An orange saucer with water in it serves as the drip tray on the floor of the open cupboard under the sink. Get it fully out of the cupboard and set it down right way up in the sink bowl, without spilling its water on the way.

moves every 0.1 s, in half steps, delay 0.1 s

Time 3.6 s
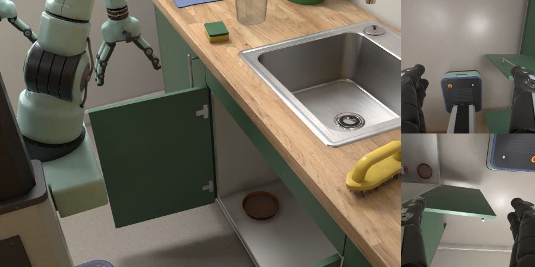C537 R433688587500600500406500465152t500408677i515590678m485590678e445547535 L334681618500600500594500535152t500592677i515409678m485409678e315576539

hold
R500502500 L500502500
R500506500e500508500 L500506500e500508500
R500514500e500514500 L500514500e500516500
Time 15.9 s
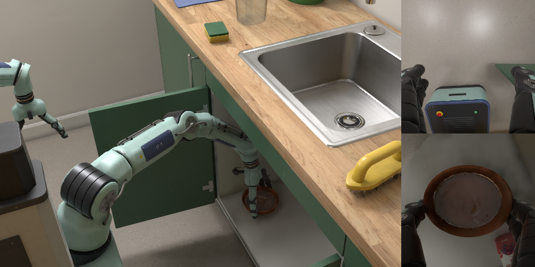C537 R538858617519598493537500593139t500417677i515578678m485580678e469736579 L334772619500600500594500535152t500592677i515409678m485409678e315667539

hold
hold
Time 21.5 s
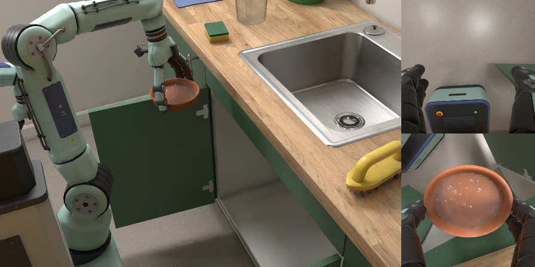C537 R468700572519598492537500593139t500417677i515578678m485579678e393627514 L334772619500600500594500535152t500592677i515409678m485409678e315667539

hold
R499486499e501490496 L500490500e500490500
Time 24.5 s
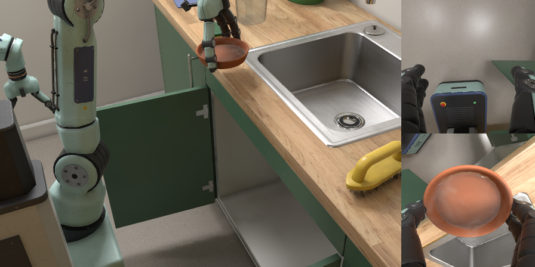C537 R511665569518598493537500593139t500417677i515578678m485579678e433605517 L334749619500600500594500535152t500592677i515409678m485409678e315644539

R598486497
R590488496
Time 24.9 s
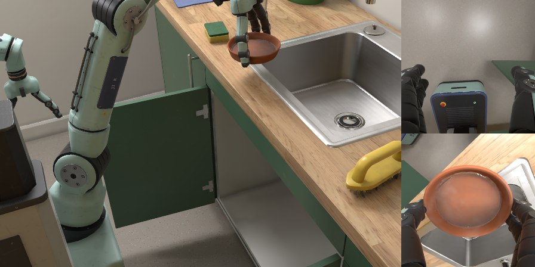C537 R531663568518598493537500593139t500417677i515578678m485579678e457614515 L334749619500600500594500535152t500592677i515409678m485409678e315644539

R589504500
R591514502
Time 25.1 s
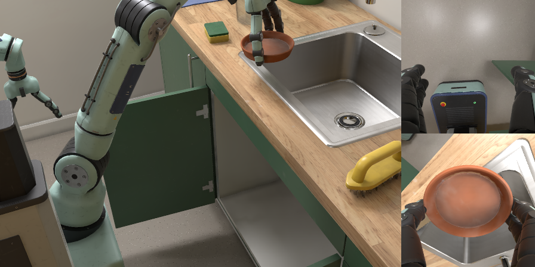C537 R541663568518598493537500593139t500417677i515578678m485579678e468621515 L334749619500600500594500535152t500592677i515409678m485409678e315644539

R591524502
R591538502
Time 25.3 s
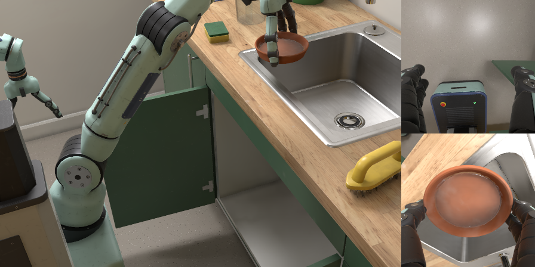C537 R551665568518598493537500593139t500417677i515578678m485579678e477629519 L334749619500600500594500535152t500592677i515409678m485409678e315644539

R586552503e566584541
R575566504e558576526
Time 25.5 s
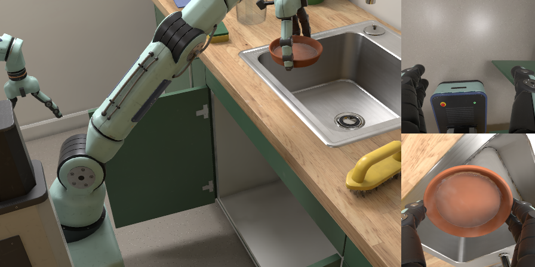C537 R561671569518598493537500593139t500417677i515578678m485579678e485638524 L334749619500600500594500535152t500592677i515409678m485409678e315644539

R564578501e544560511
R551586501500498497500e534542490
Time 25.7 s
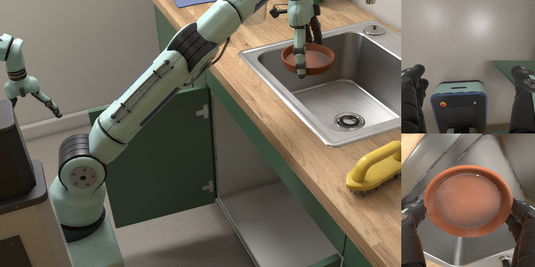C537 R568679569518598493537500593139t500417677i515578678m485579678e490645526 L334749619500600500594500535152t500592677i515409678m485409678e315644539

R538592502e527530473
R526596502e525520461
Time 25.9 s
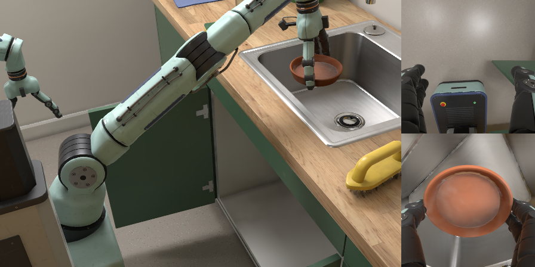C537 R574690569518598493536501593139t500417677i515578678m485579678e493649524 L334749619500600500594500535152t500592677i515409678m485409678e314644539

R517596502e523516456
R510592501e521516459 L499498499
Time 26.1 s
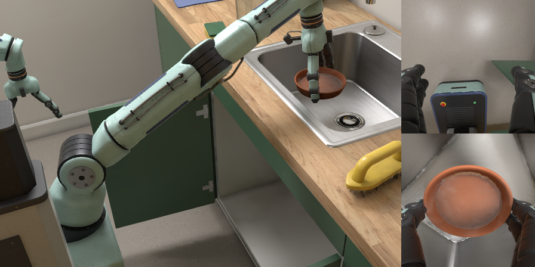C537 R576701570518598492536501593139t500417677i515578678m485579678e496652520 L334749619500600500594500535152t500592677i515409678m485409678e315644539

R503582500
R497564500
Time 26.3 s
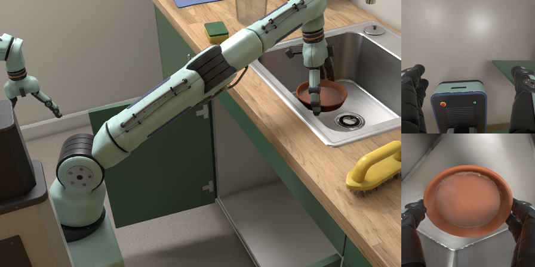C537 R577712570518598492536501593139t500417677i515578678m485579678e498654516 L334749619500600500594500535152t500592677i515409678m485409678e314644539

R497546500
R499528499
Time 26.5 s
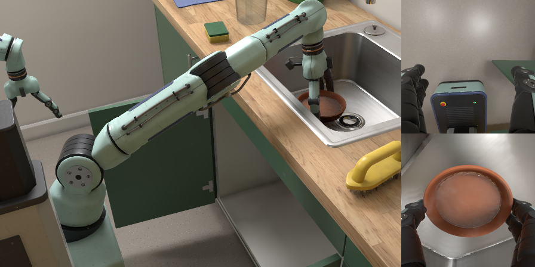C537 R577719570519598493536500593139t500417677i515578678m485579678e500655514 L334749618500600500594500535152t500592677i515409678m485409678e314644539

R497516500
R497508500
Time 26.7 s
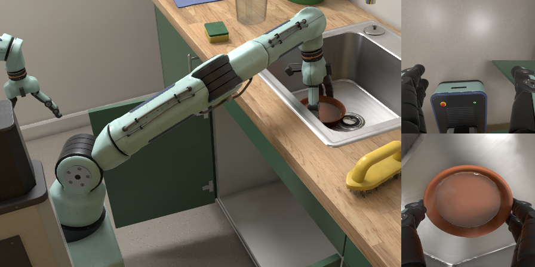C537 R578722570519598493536500593139t500417677i515578678m485579678e500656513 L334749618500600500594500535152t500592677i515409678m485409678e314644539

R497508500
hold
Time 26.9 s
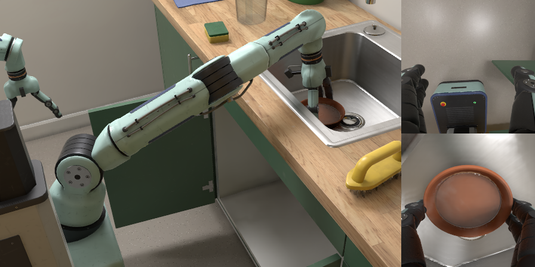C537 R577724570519598493536500593139t500417677i515578678m485579678e500656512 L334749618500600500594500535152t500592677i515409678m485409678e314644539

R499500499
L500500500
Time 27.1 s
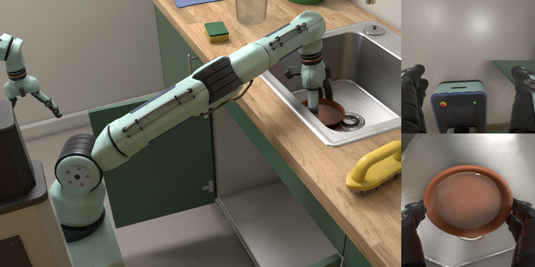C537 R577724570519598493536500593139t500417677i515578678m485579678e500656512 L334749618500600500594500535152t500592677i515409678m485409678e314644539

hold
hold
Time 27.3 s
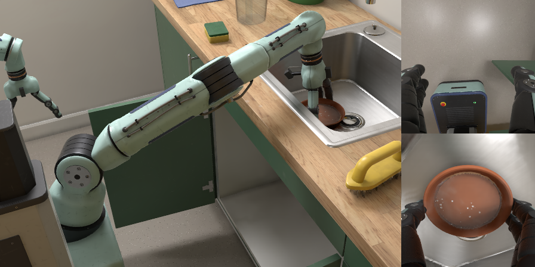C537 R577724570519598493536500593139t500417677i515578678m485579678e500657513 L334749618500600500594500535152t500592677i515409678m485409678e315644539

R500504500t500512503i500491502m500489503
R500502500t500502501i500498501m500498501
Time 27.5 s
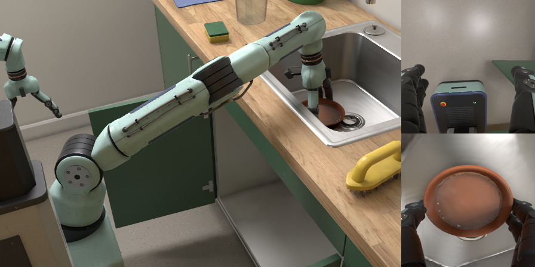C537 R577724570519598493536500593140t500417677i515578678m485579678e500657513 L334749618500600500594500535152t500592677i515409678m485409678e315644539

R500500500t500499500i500501500m500501500
hold
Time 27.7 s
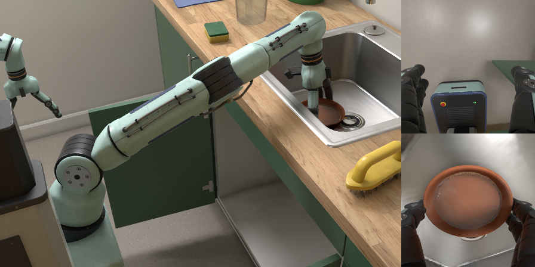C537 R577724570519598493536500593142t500415677i515579678m485581678e500657513 L334749618500600500594500535152t500592677i515409678m485409678e315644539

R499498499i500500501
R499494499t500500501i500500501m500501500
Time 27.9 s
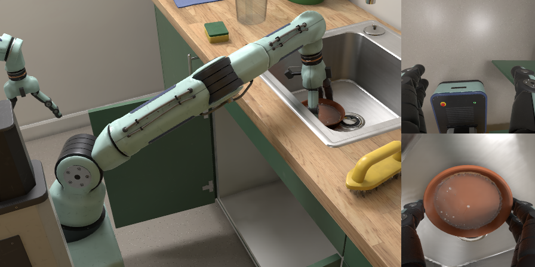C537 R577724570519598493536500593144t500414676i515580678m485582678e500657513 L334749618500600500594500535152t500592677i515409678m485409678e315644539

R500486500t500497501i500503501m500503501
R500476500t500494500i500509500m500508500
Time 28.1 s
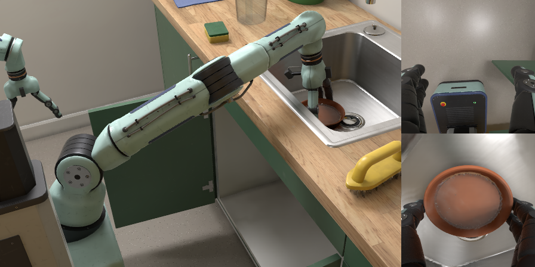C537 R577723570519598493536500593146t500414677i515582678m485583678e500656513 L334749618500600500594500535152t500592677i515409678m485409678e315644539

R500458500t500494499i500510499m500508500
R499440499t500497500i500505500m500504500
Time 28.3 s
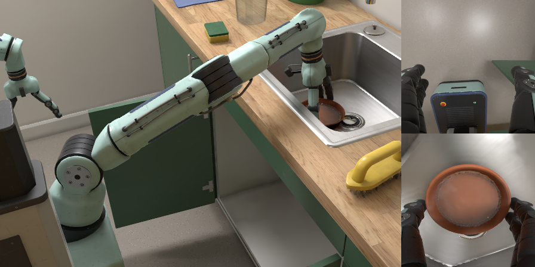C537 R577720570519598493536500593152t500409677i515588678m485588678e499655514 L334749618500600500594500535152t500592677i515409678m485409678e315644539

R497418500
R493404499t500501500i500499500
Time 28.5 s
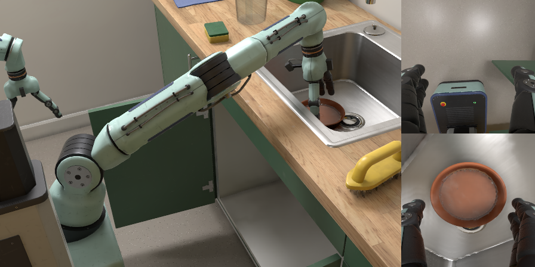C537 R577713570519598493536500593152t500407677i515592678m485591678e498653516 L334749618500600500594500535152t500592677i515409678m485409678e315644539

R487396499i500499500
R483396498
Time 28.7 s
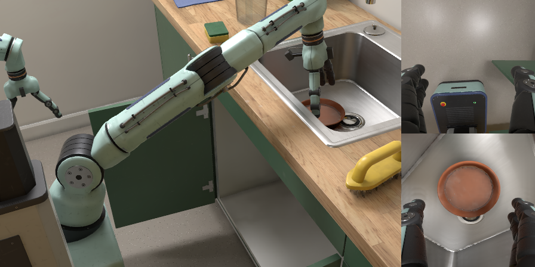C537 R576703570519598493536499593152t500408677i515591678m485591678e495650519 L334749618500600500594500535152t500592677i515409678m485409678e315644539

R474398498
R464402497
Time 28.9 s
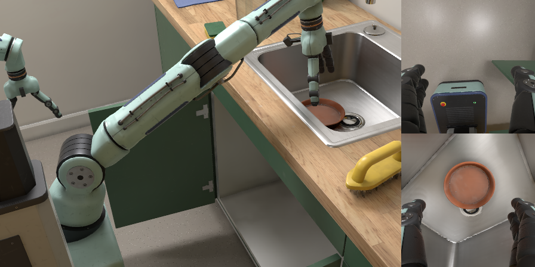C537 R574689569519598494536499593152t500408677i515590678m485591678e492647523 L334749618500600500594500535152t500592677i515409678m485409678e315644539

R449408497
R439416496
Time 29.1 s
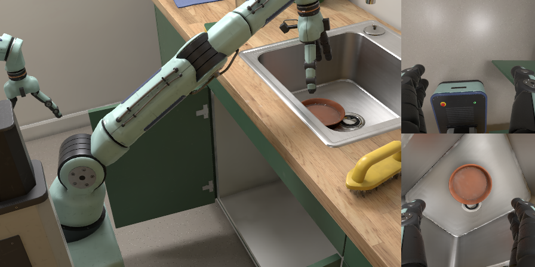C537 R570681569519598494535499593152t500408676i515590678m485591678e489643524 L334749618500600500594500535152t500592677i515409678m485409678e315644539

R426428495
R419442497499502501500
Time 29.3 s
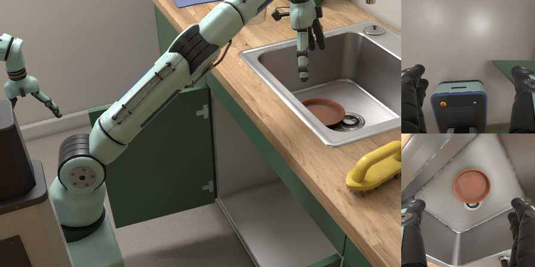C537 R563672569519598493536499593152t500408676i515590678m485591678e484636521 L334749618500600500594500535152t500592677i515409678m485409678e315644539

R423460495
R435474497
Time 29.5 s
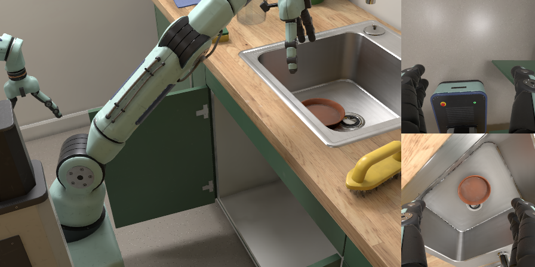C537 R555666568520598493536500593152t500408676i515590678m485591678e478629517 L334749618500600500594500535152t500592677i515409678m485409678e315644539

R453486498
R470492500
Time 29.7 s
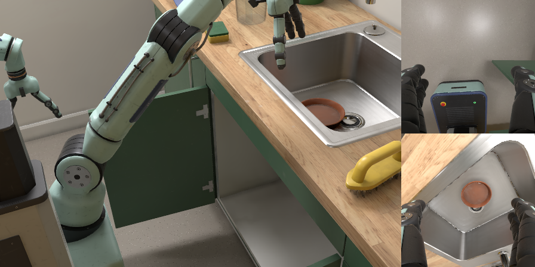C537 R548664568519598493536500593152t500408676i515590678m485591678e474625514 L334749618500600500594500535152t500592677i515409678m485409678e315644539

R486498501
hold
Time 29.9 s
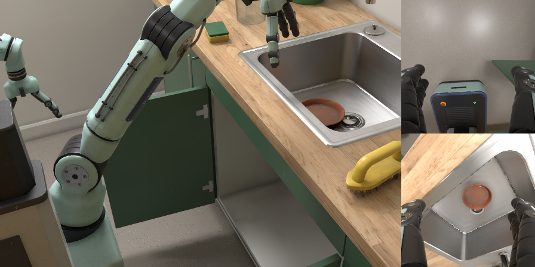C537 R546664568519598493536500593152t500408676i515590678m485591678e473624513 L334749618500600500594500535152t500592677i515409678m485409678e315644539

hold
hold
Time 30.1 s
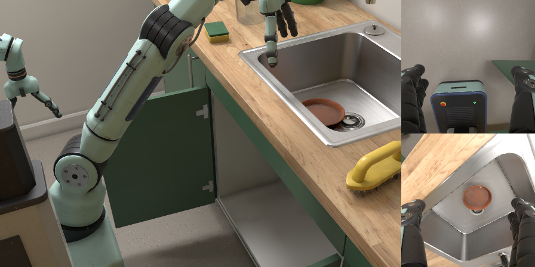C537 R545664568519598493536500593152t500408676i515590678m485591678e473624513 L334749618500600500594500535152t500592677i515409678m485409678e315644539

hold
hold
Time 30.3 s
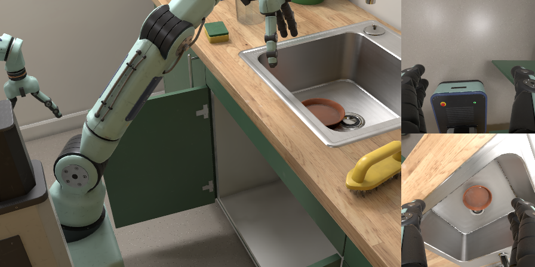C537 R546664568519598493536500593152t500408676i515590678m485591678e473624513 L334749618500600500594500535152t500592677i515409678m485409678e315644539

hold
hold
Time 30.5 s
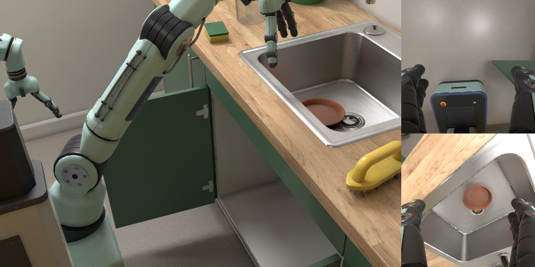C537 R546664568519598493536500593152t500408676i515590678m485591678e473624513 L334749618500600500594500535152t500592677i515409678m485409678e315644539

hold
hold
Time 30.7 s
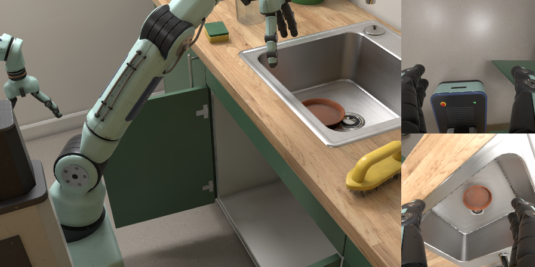C537 R546664568519598493536500593152t500408676i515590678m485591678e473624513 L334749618500600500594500535152t500592677i515409678m485409678e315644539

hold
hold
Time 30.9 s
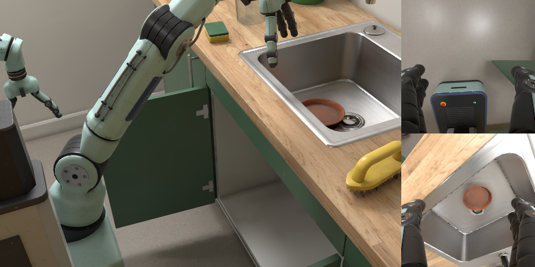C537 R546664568519598493536500593152t500408676i515590678m485591678e473624513 L334749618500600500594500535152t500592677i515409678m485409678e315644539

hold
hold
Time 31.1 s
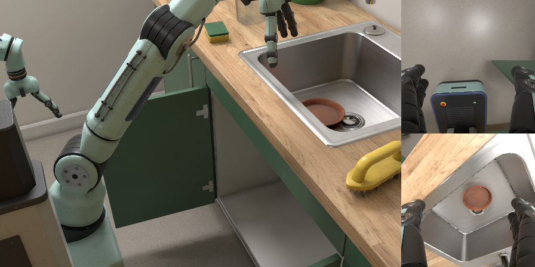C537 R546664568519598493536500593152t500408676i515590678m485591678e473624513 L334749618500600500594500535152t500592677i515409678m485409678e315644539

hold
hold
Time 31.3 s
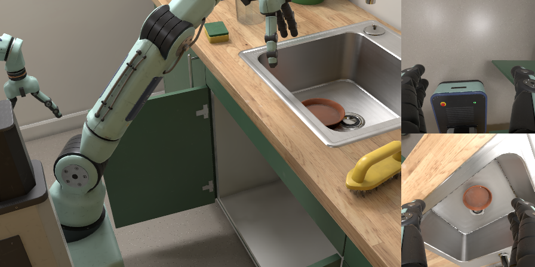C537 R546664568519598493536500593152t500408676i515590678m485591678e473624513 L334749618500600500594500535152t500592677i515409678m485409678e315644539

hold
hold
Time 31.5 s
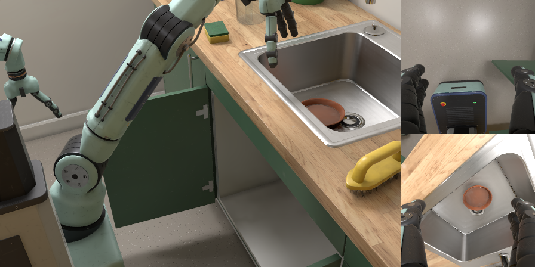C537 R546664568519598493536500593152t500408676i515590678m485591678e473624513 L334749618500600500594500535152t500592677i515409678m485409678e315644539

hold
hold
